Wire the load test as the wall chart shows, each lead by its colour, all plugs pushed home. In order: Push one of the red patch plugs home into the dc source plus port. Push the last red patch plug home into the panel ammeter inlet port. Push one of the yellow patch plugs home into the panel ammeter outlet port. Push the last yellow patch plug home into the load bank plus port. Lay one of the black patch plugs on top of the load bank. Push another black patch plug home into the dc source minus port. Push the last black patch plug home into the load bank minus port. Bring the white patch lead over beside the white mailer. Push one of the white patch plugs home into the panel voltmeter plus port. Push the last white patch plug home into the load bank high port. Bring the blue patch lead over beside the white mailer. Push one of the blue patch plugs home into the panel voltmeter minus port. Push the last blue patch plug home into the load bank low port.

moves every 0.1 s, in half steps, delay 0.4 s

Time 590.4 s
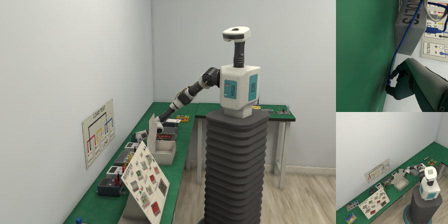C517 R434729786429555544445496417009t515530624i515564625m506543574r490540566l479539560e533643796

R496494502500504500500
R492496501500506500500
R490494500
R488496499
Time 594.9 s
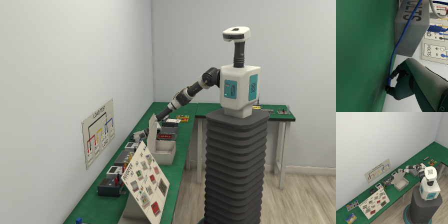C517 R429729784427554541449496414009t515529624i515564625m506543574r490540566l479539560e530644793

R497496485
R503496487500496500500
R509496489500498500500
R514496495
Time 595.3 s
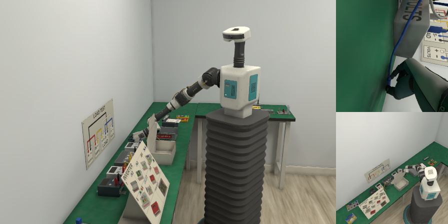C517 R428729783425554538452496412008t515530625i515564625m506543574r490540566l479539560e528644792

R512496497500502500500
R508496499
hold
hold
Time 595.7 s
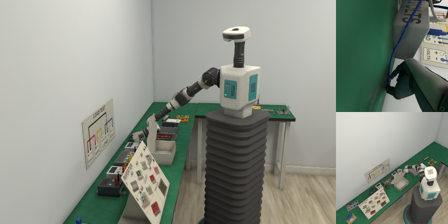C517 R428729781424554537454496411008t515531624i515564625m506543574r490540566l479539560e528644791

R502496497t502499501
Rt502498501
R507498498
R510500497
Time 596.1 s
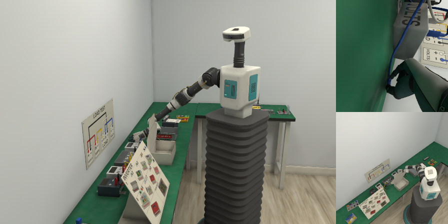C517 R429729781425554537453496412007t515532624i515564625m506543574r490540566l479539560e529644792

hold
Rt503497500
R504500498t504497500
Rt502505500i500495500
R504500498t502504500
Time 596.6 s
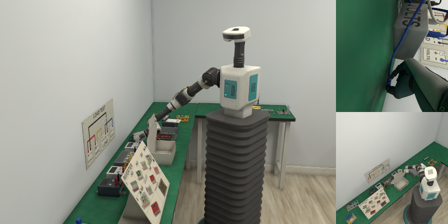C517 R429729781425554537453496412007t514532625i515564625m506543574r490540566l479539560e529644792

Rt502505500i501495500
Rt502506500i501494500
Ri501493500
R504502498t502506500i501492500
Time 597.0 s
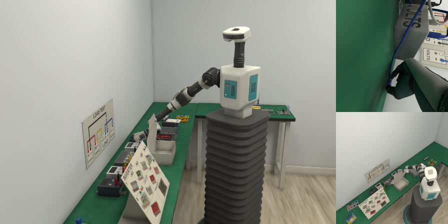C517 R430729781425554537453496412006t513532625i515562626m506543574r490540566l479539560e529644792

Rt502504499i501494498
Rt502508497i502490496m500500498r500500498l500501498
Rt502509497m500500497r500500497l501500497
Rt502510497i502487496m500500497r500500497l501501497
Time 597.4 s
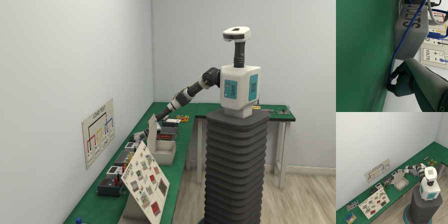C517 R430729781424554537454495412001t513536625i515559627m506543574r490540566l479539560e529644792

Ri502488497m500500497r500500497l501501498
Rm500500497r500500497l500500498
Rm500500497r500500497l500500498
hold
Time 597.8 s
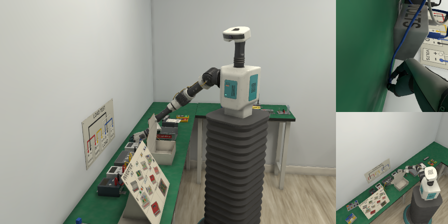C517 R429729781424554537454495412000t514537624i516559626m506544572r490540564l479539557e529644792

Ri502488496m500500497r500501498l500501498
R501496498500500500500t502510497i502487496m500500497
R502494501t502515495i503482493r500501498
R502490504501500498500t503519493i504478491m500501498l500501499
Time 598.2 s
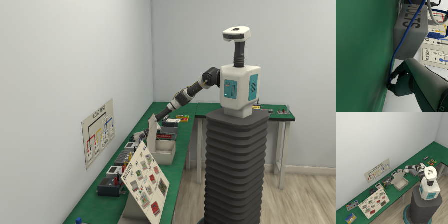C517 R429729781424554537454495412000t514537625i515559627m506544569r490540561l479540555e529644792

R500484507t503515495i503483494m500501498r499501498l500501498
R497478510501500498500t502510497i502489496m500501498
R498480509
Rr500501499
Ri502489497
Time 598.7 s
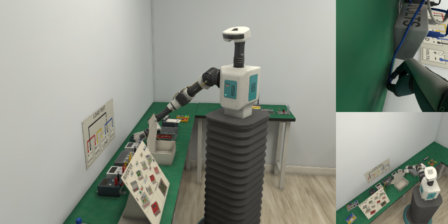C517 R429729781424554537454495412000t514537625i516557626m507544565r490541558l479541553e529644792

hold
hold
R508472506
R515448517500502503500
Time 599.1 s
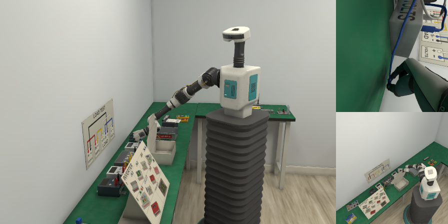C517 R429727783425555537454496412000t514536625i516558626m507545563r490542557l478542551e528641794

R523440535500506510500
R525446552499514517500t502512497i501488496
R521452564502524517500t502513496i501486495
R516458568507532510500t503515495i502484494
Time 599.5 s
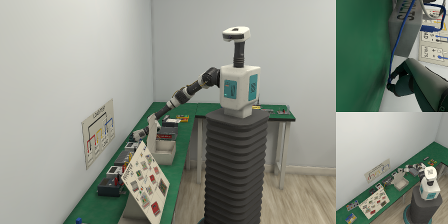C517 R429725784425555537453496412000t514536625i517558627m507545563r490542556l478542551e529640795

R508464569510536503500t503517494i503483493
R503468568512538497500t503519494i503481493
R501472564513538493500t503520493i503480492
R502474562511538489500
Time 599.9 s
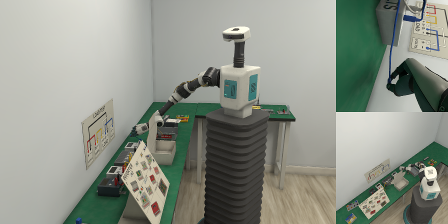C517 R433715794424549544446491416000t514536625i516558627m507545563r490542556l478542551e532631803

R500476558510538487500r500501499
R500478556509538485500
R503482548509538482500
R504482541507536480500
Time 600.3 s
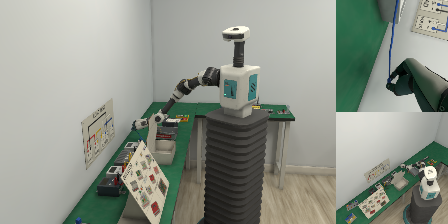C517 R434709810439545565426498432000t514537625i516558626m507545563r490542556l478542551e533627806

R506482535506534479500
R508482529503534477500
R510480520501534476500
R509480515499532472500
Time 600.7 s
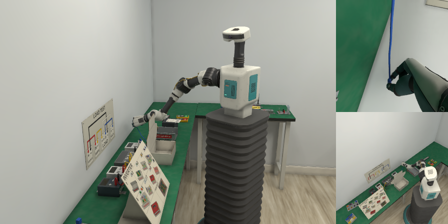C517 R435705822464546581412511454000t514537625i516558626m507545563r490543556l478542551e531624806

R510476503498530470500
R512472491495528471500
R514468475492526471500
R515464461488524470500
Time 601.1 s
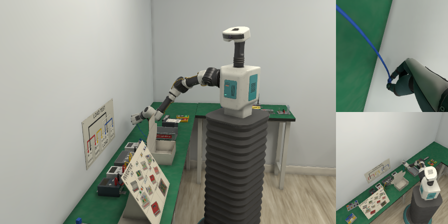C517 R437703829491548587407527476000t514537625i516558626m507545563r490543556l478542551e527622804

R517462442485520471500
R515458428482516471500t503518494i504481493
R513458421480512474500t503519493i504479492
R508460420479508479500
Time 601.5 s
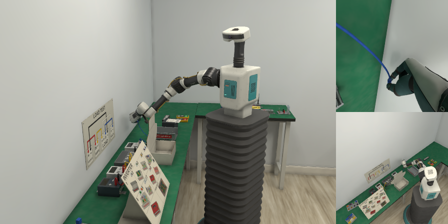C517 R440699828519550585411545494000t514537625i516558626m507545563r490543556l478542551e521621800

R505464421477504485500t504519493
R505468418474502488500t507516494i495484493
R504470420475500490500t510514496i494486494
R504474420473498492500t512512497i496487495
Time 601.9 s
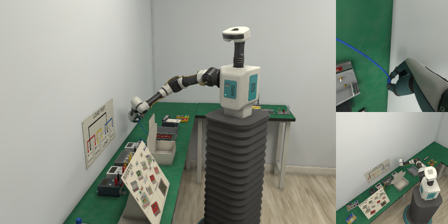C517 R443692815538554575421562496000t513537625i521557627m507545563r490543556l478542551e516619796

R505476418470498492500t510509498i500490497
R505478418469498494500t507513496
R505480418468496496500t501512496i501490496
R505484418467494497500t499511496
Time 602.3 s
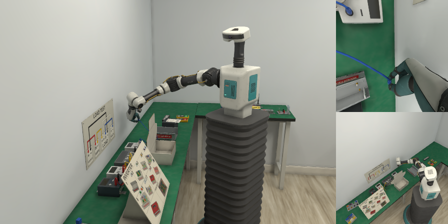C517 R443687798545562565428568486000t509538624i518556626m507545563r490543556l478542551e512617793

R507486425471496498500t498512496i501489496
R509488436476498499500t499513496i502487496
R508492460483498499500t499512496i502489496
Rt499511497i502489497
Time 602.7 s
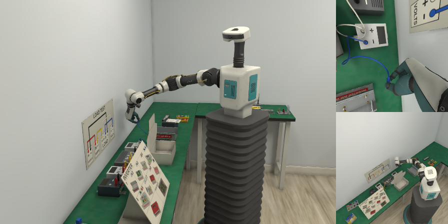C517 R443684781547572552431566470000t519536625i516558627m507545563r490543556l478542551e511616792

Rr500500501
hold
hold
hold
